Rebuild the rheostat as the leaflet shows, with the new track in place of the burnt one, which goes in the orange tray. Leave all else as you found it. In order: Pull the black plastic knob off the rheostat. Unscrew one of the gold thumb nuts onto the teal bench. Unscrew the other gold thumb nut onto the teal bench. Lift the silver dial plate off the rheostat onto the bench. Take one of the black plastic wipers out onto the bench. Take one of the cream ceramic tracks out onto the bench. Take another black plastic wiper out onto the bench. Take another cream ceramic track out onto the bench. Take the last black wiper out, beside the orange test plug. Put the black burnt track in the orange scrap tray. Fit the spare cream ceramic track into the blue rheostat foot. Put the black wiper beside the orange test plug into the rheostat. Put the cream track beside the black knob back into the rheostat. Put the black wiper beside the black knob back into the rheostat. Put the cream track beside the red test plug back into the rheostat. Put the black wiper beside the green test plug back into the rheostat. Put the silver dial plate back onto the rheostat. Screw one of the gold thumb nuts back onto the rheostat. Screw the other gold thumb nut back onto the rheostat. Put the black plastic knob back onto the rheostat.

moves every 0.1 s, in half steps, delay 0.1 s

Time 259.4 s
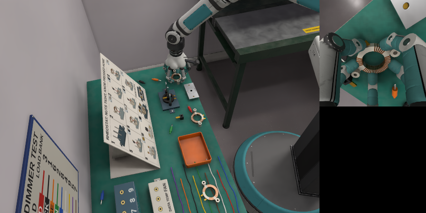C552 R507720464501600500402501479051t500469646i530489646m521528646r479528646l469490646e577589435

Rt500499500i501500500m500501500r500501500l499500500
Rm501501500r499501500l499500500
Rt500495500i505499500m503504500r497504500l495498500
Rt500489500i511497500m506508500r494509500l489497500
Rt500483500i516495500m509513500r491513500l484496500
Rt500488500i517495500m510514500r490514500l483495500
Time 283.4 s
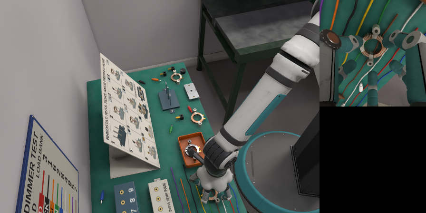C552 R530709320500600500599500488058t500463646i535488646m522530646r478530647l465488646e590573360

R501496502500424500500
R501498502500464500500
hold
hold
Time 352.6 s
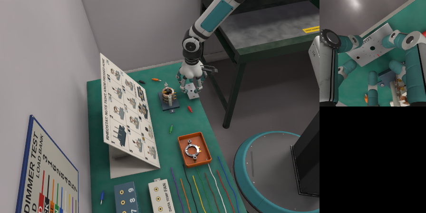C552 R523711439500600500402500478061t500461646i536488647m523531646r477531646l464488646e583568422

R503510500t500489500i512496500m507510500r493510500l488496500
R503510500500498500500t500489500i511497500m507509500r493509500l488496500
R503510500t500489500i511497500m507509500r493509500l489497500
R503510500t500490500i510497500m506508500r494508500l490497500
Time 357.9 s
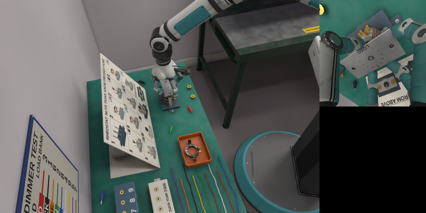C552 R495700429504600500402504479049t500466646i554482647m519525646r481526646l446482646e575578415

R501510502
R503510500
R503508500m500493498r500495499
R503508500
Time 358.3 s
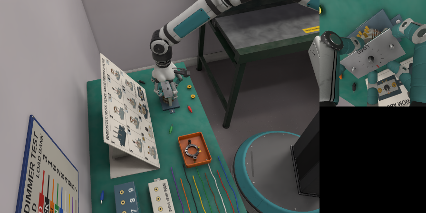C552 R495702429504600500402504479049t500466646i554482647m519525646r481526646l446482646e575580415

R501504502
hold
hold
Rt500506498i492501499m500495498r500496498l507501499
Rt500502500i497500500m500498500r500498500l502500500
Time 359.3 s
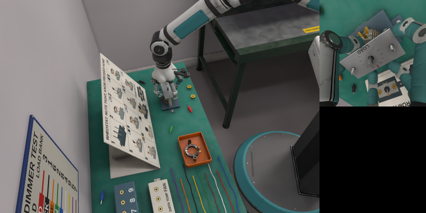C552 R495703429504600500402504479052t500464647i555482647m519527647r480527646l445482646e574581415

Rt500492500i506498500m506507500r495507500l493498500
Rt500486500i509497500m509512500r491512500l491497500
Rt500485500i510497500m511515500r489515500l490497500
Rt500486500i511497500m510514500r490514500l490497500
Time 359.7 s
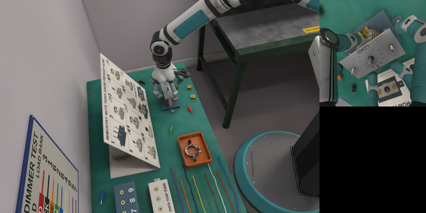C552 R495703429504600500402504479068t500456647i561480647m524533647r476533647l439480646e574581415

Rt500487500i511497500m509512500r491512500l489497500
Rm506508500r494508500
Ri503499500l497499500
R504496502
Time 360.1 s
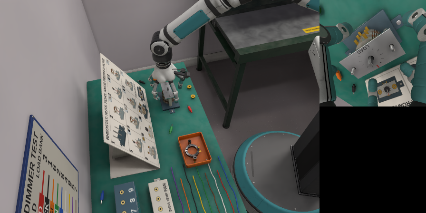C552 R495703429504600500402504479103t500440647i573476647m535548647r465548647l427476647e574581415

R504482502i498500500l502501500
R501466502i497501500l502501500
R501460502l503501500
R501464502i497501500l503501500
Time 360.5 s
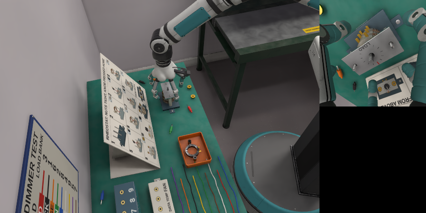C552 R495700429504600500402504479107t500438647i572476647m536550647r464550647l427477647e575579415

R503478500i497501500l503501500
Ri497501500l503501500
Ri497501500l503501500
Ri497501500l503501500
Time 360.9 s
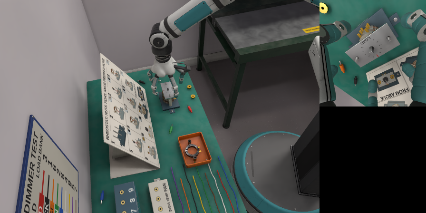C552 R495695429504600500402504479107t500438647i569478647m536550647r464550647l431478647e577576414

R503498503500498500500t500497500i500500499m499499500r501499500l501500500
R516488513500486500500t500500499i497501500m497496500r503496500l504501500
R532480523498472501500t500504500i494502500m495494500r505493500l507502500
R556480540498464501500t500509500i491503500m494492500r506491500l510503500
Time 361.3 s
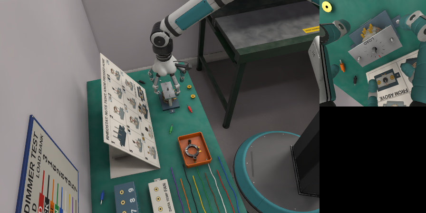C552 R497694430504600500404504472105t500437647i566479647m535548647r465548647l434479646e577575415

R577488553498464501500t500509500i490503500m493491500r507491500l511503500
R585504560500464503500i489503500m493490500r507491500l511503500
R582522560500464503500t500507500i489504500m493490500r507490500l511504500
R565544548498464501500t500508500i489504500m493490500r507490500l511504500
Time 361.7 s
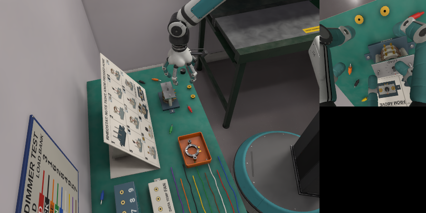C552 R513694441502600500416502446081t500447647i554482647m527537647r473538647l447482646e585565420

R544562531498464501500t500510500i489504500m493490500r507490500l511504500
R525562515501462502500t500511500i489504500m493490500r507490500l511504500
R512548506501464502500t500511500i488504500m493490500r507490500l511504500
R506526501501478502500t500511500i488504500m493491500r507491500l511504500
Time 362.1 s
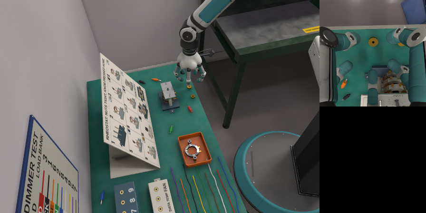C552 R521706447500600500434500425054t500459647i542487647m519526647r481526647l459487647e585566425

Rt500511500i488503500m496495500r503495500l511503500
Rt500511500i489503500m497496499r503496499l512503500
Rt500505500i489503500l511503500
Rt500505500i495502500r501499500l505502500
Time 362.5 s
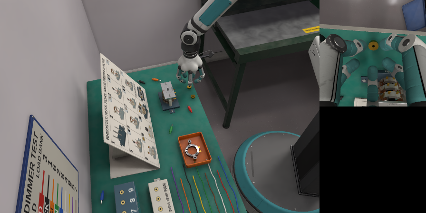C552 R521708447500600500439500421034t500473647i528491647m514519647r486519647l472491647e584568425

R501504502t500504500i495502500l505502500
R503522500t500504498i496501498m497496498r503496498l504502498
R502536499t500501500i499500500m500500501r500499500l501500500
R502538499t500501500i499500500m500501500l501500500
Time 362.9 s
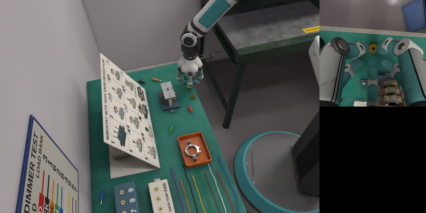C552 R521712447500600500439500421027t500477646i522493646m512517646r488517646l479493646e583570426

R502534499498500501500m501502501r499502501
R503526500
R503518500
hold
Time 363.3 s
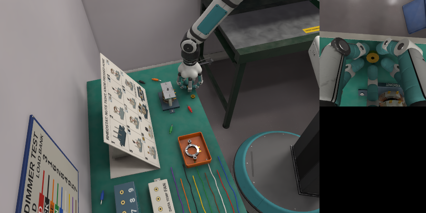C552 R521719447500600500439500421029t500478646i522493647m513518647r487518647l479493647e580575427

hold
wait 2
Rt500503500i497501500m499498500r502497500l503501500
Rt500505500i495502500m497496500r503496500l505502500
Ri495502500m497496500r503496500
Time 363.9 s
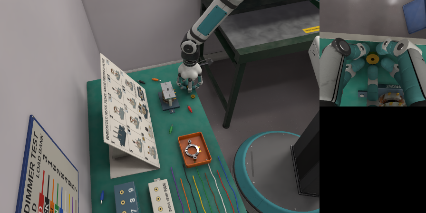C552 R521719447500600500439500421027t500479647i521493647m513518647r488517647l480493647e580576427

Rt500505500i495502500m497496500r503495500l505502500
Rt500505500i495502500m497495500r503495500l505502500
Rt500501500i495502500m497495500r503495500l505502500
Rt500502499i496501498m498497498r502497498l504501498
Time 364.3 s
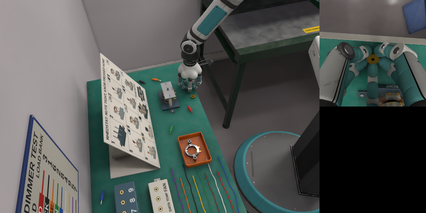C552 R521719447500600500439500421017t500484647i516495648m510514648r490513648l484495648e580575427

Rt500507496i490503494m494492494r506492494l509503494
Rt500511493i485505490m491488490r509488490l514505490
R503496500t500512493i484505490m491487490r509487490l516505490
R503484500t500511494r509488491l515505491
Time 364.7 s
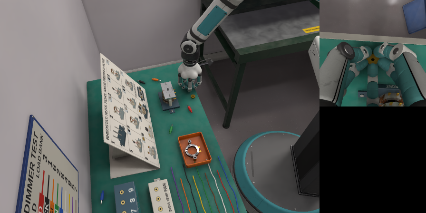C552 R521719447500600500439500421015t500484646i515495647m509513646r491512646l485495646e580576427

R501466502500498500500t500510495i485504491l514505492
R501442502500490500500l514506492
R497422500500482500500m491488492
R481412492500474500500
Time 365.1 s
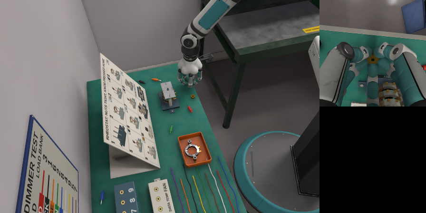C552 R521710447499600500443500418015t500484646i515495647m509513646r492512646l486495646e583571426

R462418485499468498500
R437438479499466498500
R420460475500466500500
R420482472500466500500
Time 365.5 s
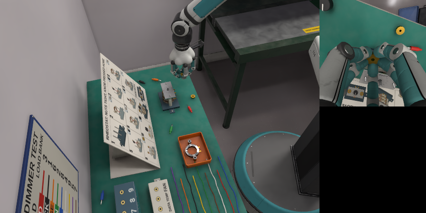C552 R510695443500600500464500407015t500484646i515495647m509513646r492512646l486495646e586565422

R430494474500466500500
R445498480500466500500
R461498488500464503500
R481498495500448503500
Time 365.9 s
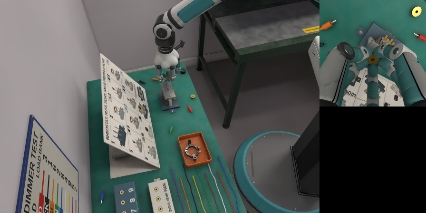C552 R496694438501600500490500401015t500484646i515495647m509513646r492512646l486495646e579574419

R494496499500432500500
R503498500500426500500m492487492r507488492l513506492
R503498500500424503500
R501498502500424503500
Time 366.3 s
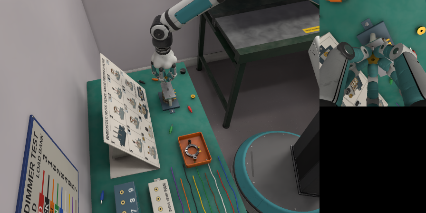C552 R494694438500600500546500411015t500484646i515495647m510513646r491512646l486495646e578575419

R503498503500430500500
R504498502500456500500
R503498500
hold
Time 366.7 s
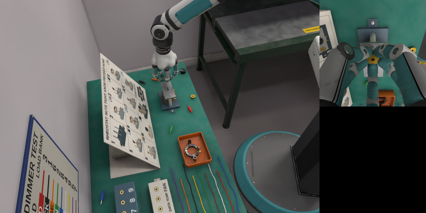C552 R494694438500600500573500432015t500484646i515495647m510513646r491512646l486495646e578575419

hold
R501508502
R501516502
R503516500
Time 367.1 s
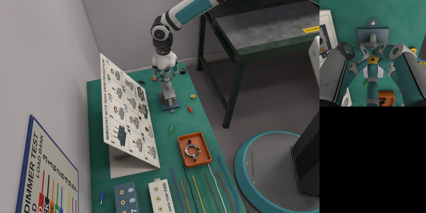C552 R494695438500600500573500432015t500484646i515495647m510513646r491512646l486495646e578576419

R502508499500500500500
R502504499t500511494i484504490
R501504502
R503504503
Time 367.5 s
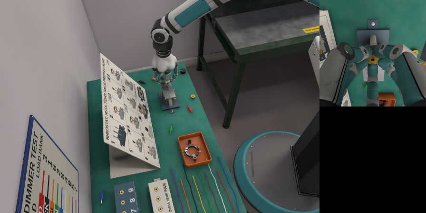C552 R494697438500600500573500432015t500484646i515495646m510513646r491512646l485495646e577578419

R504504502
R503504500
hold
hold
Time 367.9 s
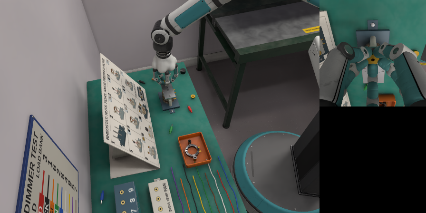C552 R494698438500600500573500432015t500485646i515495646m510513646r491512646l485495646e576578419

hold
R501504502
R501510502
R503508500i484503491m490488491r508488492
hold
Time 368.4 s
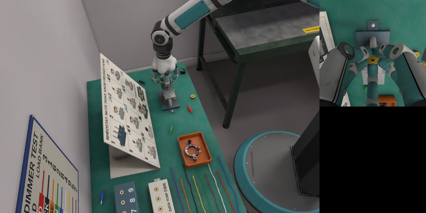C552 R494700438500600500573500432015t500485646i515495646m510513646r491512646l486495646e576579419

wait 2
R501498502
R501498502500502500500
R501498502500510500500
R501498502500544500500
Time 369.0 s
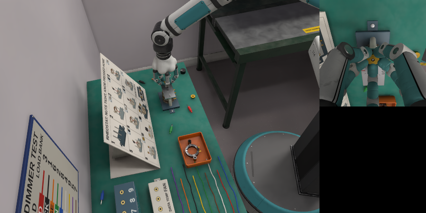C552 R494700438500600500573500431015t500485646i515495646m509513646r491512646l486495646e576579419

R501498502500582500500
R503498500500600500500
R503498500500604500500
R503498500500604500500i485504491m492487492
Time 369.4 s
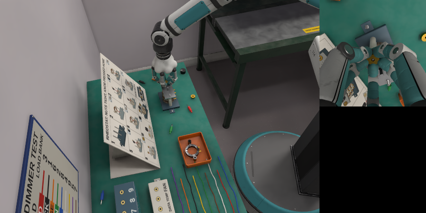C552 R494700438500600500529500404015t500485646i515495646m509513646r492512646l485496646e576579419

R503498500500604500500
R503498500500604500500
R503498500500604500500
R503498500500604500500
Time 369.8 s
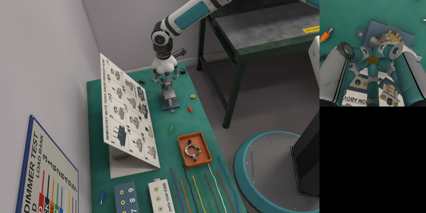C552 R494700438500600500452500412015t500485646i515495646m510513646r492512646l485496646e576579419

R503498500500604500500
R503498500500604500500i485505491r506487492l514505492
R502498499500604500500
R502498499500604500500
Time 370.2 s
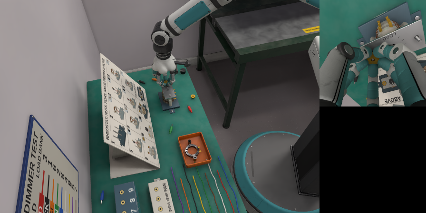C552 R494700438500600500404500472015t500485646i515495646m510513646r492512646l485496646e576579419

R503498500498604501500
R501498502498604501500
R500498500500604500500
R500498500500604500500
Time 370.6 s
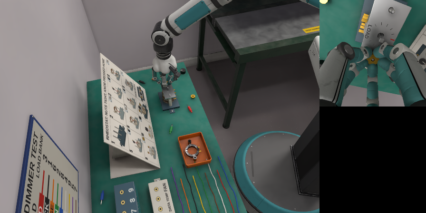C552 R494700438500600500413500549015t500485646i515495646m509513646r491512646l485495646e576579419

R502498499500604500500
R501498502500604500500
R501498502500604500500
R500498500500606500500
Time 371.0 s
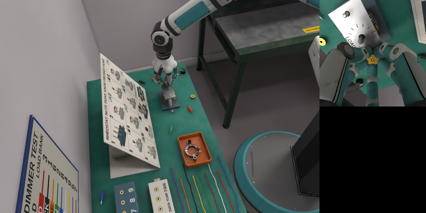C552 R494700438501600500473500596015t500485646i515495646m509513646r491512646l485495646e576579419

R500498500501604502500
R501498502501604502500
R501498502500604500500
R501498502498604501500m490488491r508488492l514507491
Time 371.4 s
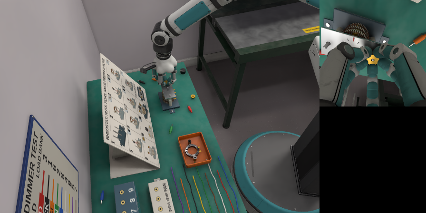C552 R494700438500600500550500587015t500485646i515495646m509513646r491512646l485495646e576579419

R501498502501604502500
R501498502500604500500
R501498502500598500500
R501498502500560500500
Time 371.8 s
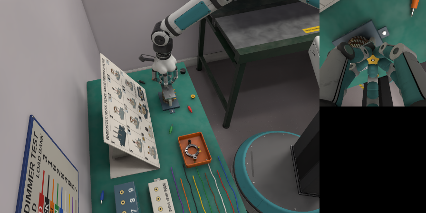C552 R494700438500600500597500525015t500485646i515495646m509514646r491512646l485496646e576579419

R503498500500520500500
hold
hold
R501496502t500508496i489503494m494490494r506490494l511504494
R501494502501492502500t500503499i496501498m498496498r502497498l504501498
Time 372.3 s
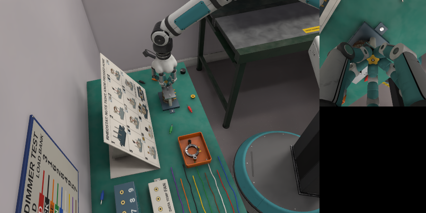C552 R494700438500600500600500499015t500485646i515495646m509514646r491512646l485496646e576579419

R501494502501456502500t500499500i501500500m500501500r500501500l499500500
R501494502500418500500
R501496502500400500500m500500499r500501500
R503498500500398500500t500499499i500499499m501500499r500500499l500500499
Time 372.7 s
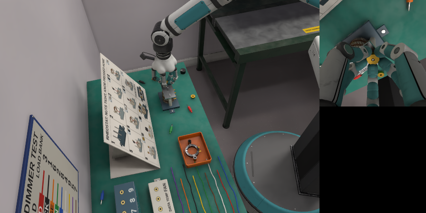C552 R494700438500600500595500531018t500484646i516496647m509515647r490514647l483495647e576579419

R503498500500398500500t500497500i502498500m502502500r500501499l498499500
R503498500500398500500t500497500r500501499l497499500
R503498500498398501500t500498500i502499500m502502500l498500500
R501498502500396500500m501501500
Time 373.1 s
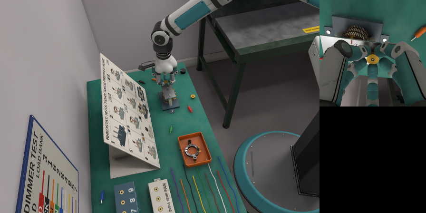C552 R494699438500600501546500589022t500481646i518494646m511516647r489515646l482494647e576579419

R503498503500396500500
R503500500499398498500r499501500
R503498500500398500500i501500500m500499500l499499500
R501498502500398500500
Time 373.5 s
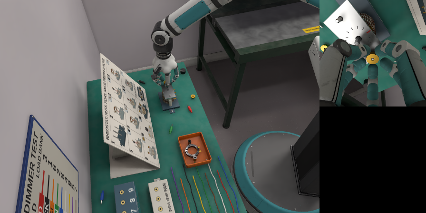C552 R494700438500600500461500592024t500480646i518494646m512517646r489516646l481495646e576579419

R501498502500398500500
R503498500500398500500t500499500
R503498500500396500500
R503498500500396500500
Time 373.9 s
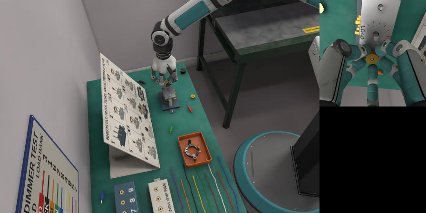C552 R494700438500600500412500547024t500480646i519494646m512516646r488516646l480494646e576579419

R501498502500398500500
R503498500500398500500t500500501i501499501
R503498500500398500500
R503498500500398500500
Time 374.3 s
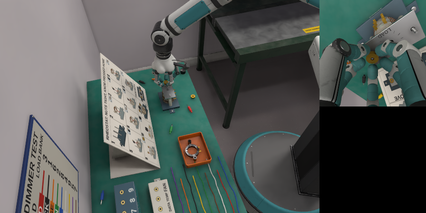C552 R494700438500600500404500471025t500479646i519494646m512516646r488516646l480494647e576579419

R501498502500398500500
R501498502500396500500
R503498500500396500500
R503498500500398500500m501500500
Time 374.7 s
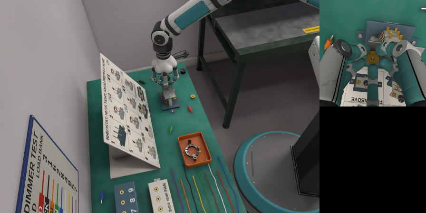C552 R494700438500600500452500412024t500480647i520494647m511516646r488516646l480494647e576579419

R503498500500398500500
R503498500500398500500
R503498500500398500500
R501498502498398501500
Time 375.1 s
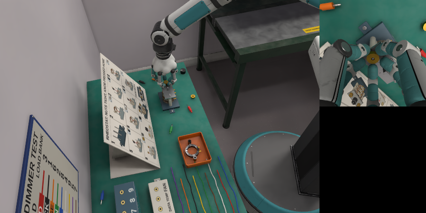C552 R494700438500600500528500404025t500480647i520494647m512516646r488516646l480494647e576579419

R501498502498398501500
R503498503500404500500
R504498502501440502500
R503498500
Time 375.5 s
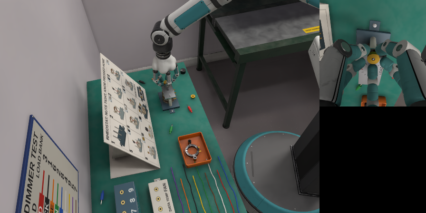C552 R494700438501600500586499450024t500480647i520494647m512516646r488516646l480494647e576579419

R503498500500496500500
hold
hold
R501500502500502500500t500502500i498501500m499499500r501499500l501500500
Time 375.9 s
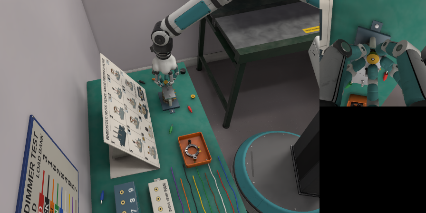C552 R494700438500600500591500458024t500480647i520494647m512516646r488516646l480494647e576579419

R503502500t500506500i495502500m497496500r502497500l505501500
R503502500500502500500
R503500500498510501500t500506500i494502500m497496500r503497500l505502500
R503498500498544501500t500501499i499500499m499500500r503496500l505502500
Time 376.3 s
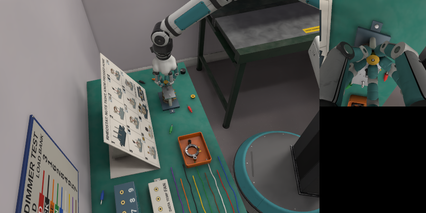C552 R494700438500600500590500457018t500484647i517495647m510514647r490514646l483494647e576579419

R503498500500582500500t500502499i497501499m499499499r500499500l501501499
R503500500500600500500t500506497i492503496m495494496r503495497l507502496
R501500502500602500500t500511494i486505492m491489492r506491493l512503492
R503498500500602500500t500513493i483506490m489487491r508488491l516504491
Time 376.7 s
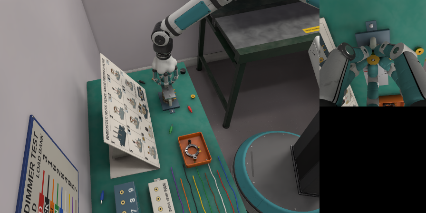C552 R494700438500600500557500418017t500484647i516495647m511513647r491513647l484495647e576579419

R503498500500602500500
R502496499500602500500
R502496499500604500500l515504491
R502496499500604500500
